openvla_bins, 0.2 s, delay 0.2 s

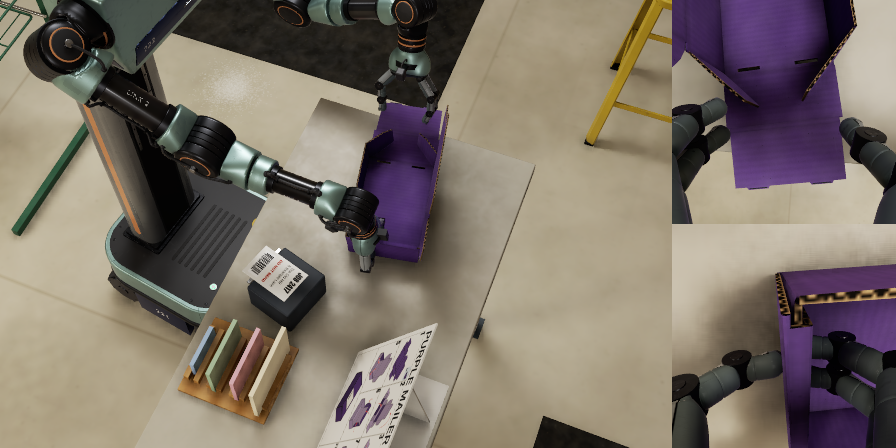R 79 59 1998, 17 36 92, 20 -92 33, 5, tips 0 -8 127, 12 14 129, -12 14 129. L 151 -250 2052, -4 82 57, -93 -25 29, 85, tips 0 52 145, 12 -51 146, -12 -50 146. Base. Camera 1767, -3 -51 -86

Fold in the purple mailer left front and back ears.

128 131 126 125 128 128 0 128 128 128 128 128 128 128 128 128 128 128 128 128 128 128 174 128 128 128 128 128 128 128 128 128 128 128 128
